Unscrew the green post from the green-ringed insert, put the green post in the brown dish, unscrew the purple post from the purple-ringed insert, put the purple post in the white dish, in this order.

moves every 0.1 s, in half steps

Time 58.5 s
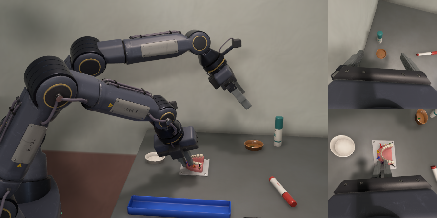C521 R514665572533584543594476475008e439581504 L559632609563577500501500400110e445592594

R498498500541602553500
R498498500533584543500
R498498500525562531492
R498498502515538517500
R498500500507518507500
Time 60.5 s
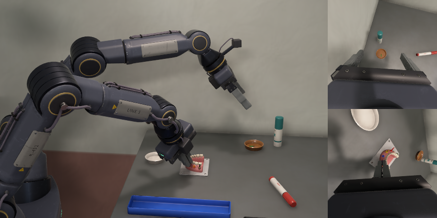C521 R515665572533584543553446565002e441583499 L559632609563577500501500400110e445592594

R496500501461402450500
R496500501460402452500
R496500501462402452500
R496500501462402452500
R496500501461400450500
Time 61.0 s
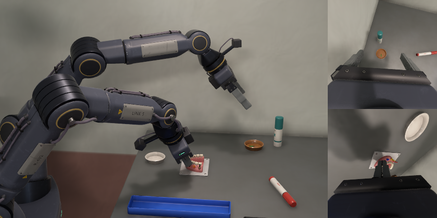C521 R515665572533584543459472587002e445588492 L559632609563577500501500400110e445592594

R496500501460404452500
R496500501460404452500
R496500501462404452500e523528474
R496500501462402452500
R496500501462402452500
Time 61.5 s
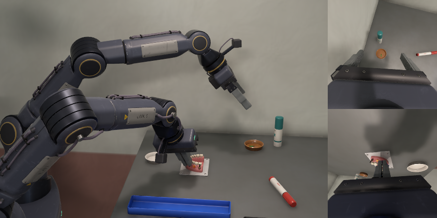C521 R515665572533584543406525523002e450593486 L559632609563577500501500400110e445592594

R496500501461400450500
R498500502461402450500
R498500502462404452500
R498500502461402450500
R498500502461400450500
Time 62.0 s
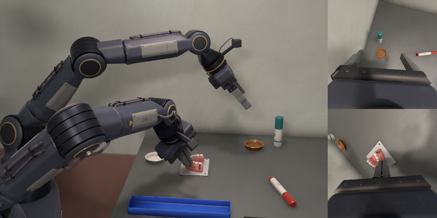C521 R515665572534584543446554436002e454599482 L559632609563577500501500400110e445592594

R498500502461402450500e522534482
R498500502462404452500
R498500502463402450500
R498500502463402450500
R498500502461402450500
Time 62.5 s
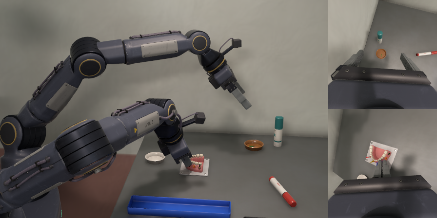C521 R515665572534584543538530412002e458606478 L559632609563577500501500400110e445592594

R498498502464408454500
R498498502469420459510
R498498502482452476507e511520494
R498498502492480490500
hold
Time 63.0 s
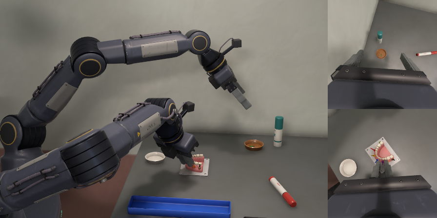C521 R514664572533584543578502437012e461611476 L559632609563577500501500400110e445592594

R498500500
hold
hold
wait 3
R498498500516542521500
R498498500533584541500
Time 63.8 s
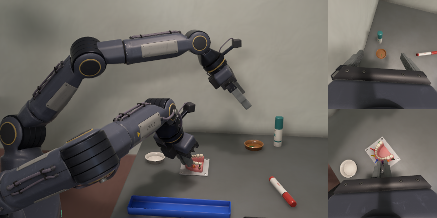C521 R514665572533584543571508430007e461610477 L559632609563577500501500400110e445592594

R498498500541604553500
R498498502543606553500e488478510
R498498500543606553500
R498498500541604553500
R498498500541604553500
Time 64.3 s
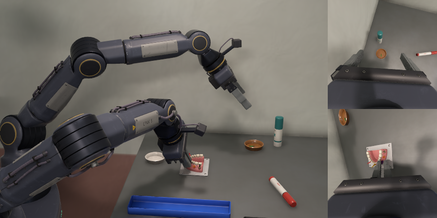C521 R514665572533584543476552418007e456603480 L559632609563577500501500400110e445592594

R498500502542606555500
R498498502543606553500
R498498500541604553500
R496498499541602553500
R498498500542604555500e489482516
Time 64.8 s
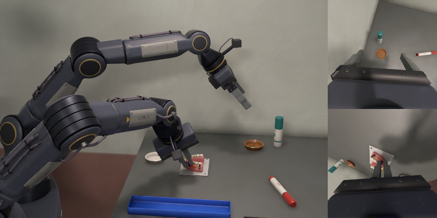C521 R514665572533584543410542487007e451595485 L559632609563577500501500400110e445592594

R498498500541604553500
R498498500541604553500
R498498502541604553500
R498500500541604553500
R498498500542606555500
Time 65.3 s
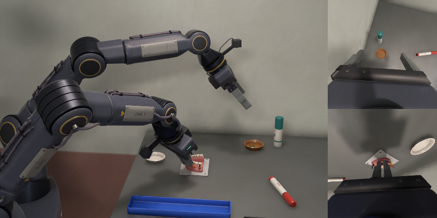C521 R514665572533584543442483579007e447589490 L559632609563577500501500400110e445592594

R498498500542606555500
R498498500543604553500
R498498500541604553500e488488522
R498500500541604553500
R498498500541604553500
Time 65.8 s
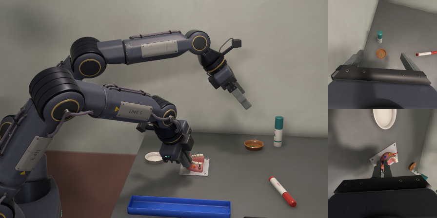C521 R514665572533584543542446573007e443585497 L559632609563577500501500400110e445593594

R498498502541602553500
R498498500543606553500
R498498500541604553500
R498498500541604553500
R498498502541604553500
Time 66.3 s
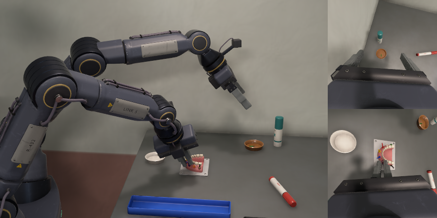C521 R514665572533584543594471485007e438581504 L559632609563577500501500400110e445592594

R498500500539600550500
R498500500535584543500e494496519
R498500500526566533493
R498498500515538519500
R498498500507516507500
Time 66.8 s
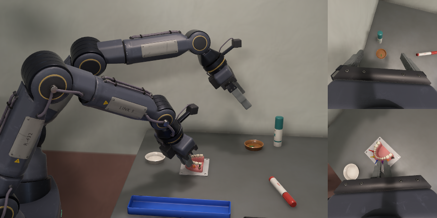C521 R514665572533584543567512426007e436580509 L559632609563577500501500400110e445592594

hold
R498498500500502500500
hold
hold
hold
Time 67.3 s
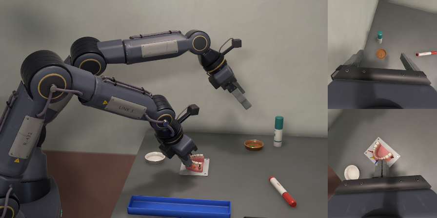C521 R514665572533584543564513425002e435580510 L559632609563577500501500400110e445592594

hold
R498498502489468484500
R498498502476434467500
R498498502465414457500
R498498502462406452500
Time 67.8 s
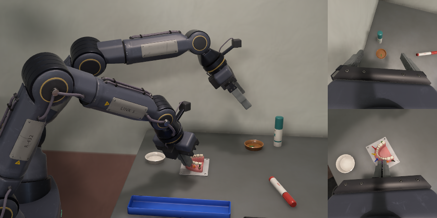C521 R514665572533584543584494446002e437580507 L559632609563577500501500400110e445592594

R498498502462404452500
R498498502462402452500
R496498501461400450500e520516467
R496498501461402450500
R496498501461400450500
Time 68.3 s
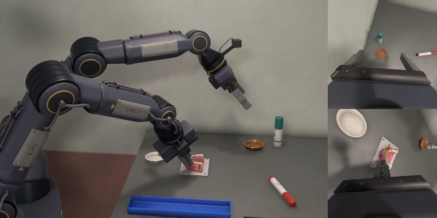C521 R515665572534584543574448543002e441583500 L559632609563577500501500400110e445593594

R496498501462402452500
R496498501462402452500
R496500501460402452500
R496500501461400450500
R496500501460402452500
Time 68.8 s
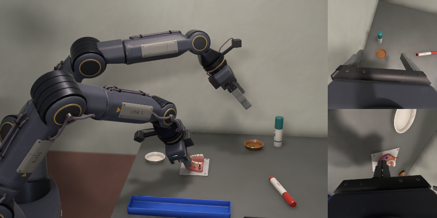C521 R515665572534584543487459590002e445587493 L559632609563577500501500400110e445592594

R496500501460402452500
R496500501460402452500e524524472
R496500499462402452500
R496500499462402452500
R496500499461402450500
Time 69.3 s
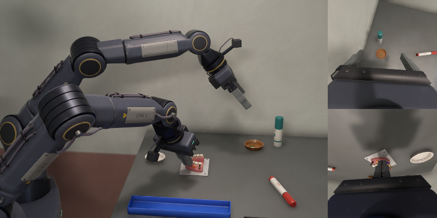C521 R515664572533584543413509548002e449592487 L559632609563577500501500400110e445592594

R496500499461404450500
R496500499461404450500
R496500499460402452500
R496500499460402452500
R498500500461400450500e522534480
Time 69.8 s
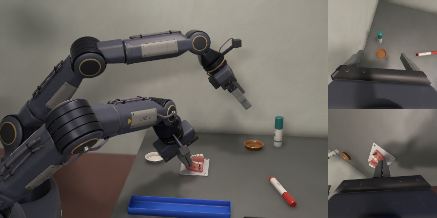C521 R514665572533584543425551458002e454598482 L559632609563577500501500400110e445592594

R498500500463404450500
R498500500461404450500
R498500500461404450500
R498500500462404452500
R498498500460402452500e521536486
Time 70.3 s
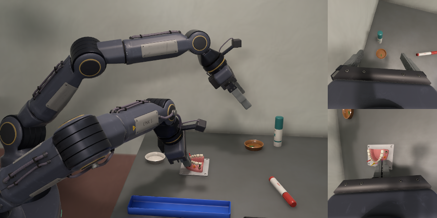C521 R514665572533584543510542410002e458605478 L559632609563577500501500400110e445592594

R498498502462404452500
R498498502464408452500
R498498502469422459510
R498498502481450474507
hold
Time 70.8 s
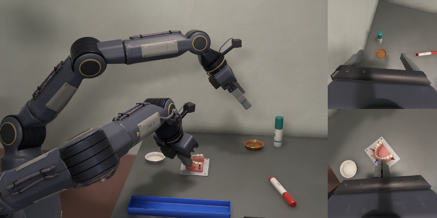C521 R514665572533584543577502436002e461610476 L559632609563577500501500400110e445592594

hold
hold
R498500500
hold
hold
hold
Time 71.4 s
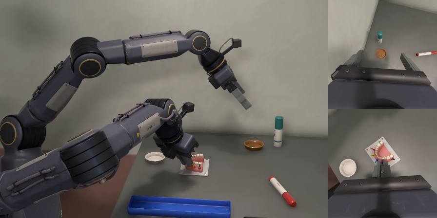C521 R514665572533584543578502437008e461611476 L559632609563577500501500400110e445592594

R498498500516542521500
R498498500533582543500
R498498502541602553500e490478510
R498498502543606553500
R498498500541604553500
